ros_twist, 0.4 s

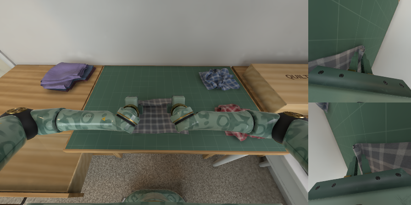R 539 -99 825, 81 0 -59, -59 0 -81, 13. L 534 93 824, 81 -1 -59, 59 -1 81, 11. Base. Head 0 52. Camera 178 0 1282, 62 0 -78, 0 -100 0

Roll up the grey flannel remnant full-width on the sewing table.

right_twist: {linear: {x: 0.003, y: -0.120, z: 0.021}, angular: {x: 0.00, y: 0.20, z: 0.00}}
right_gripper: {position: 0.019}
left_twist: {linear: {x: 0.005, y: 0.120, z: 0.020}, angular: {x: 0.00, y: 0.22, z: 0.00}}
left_gripper: {position: 0.014}
cmd_vel: {linear: {x: 0.000, y: 0.000}, angular: {z: 0.000}}
head: {pan: 0.00, tilt: 0.00}
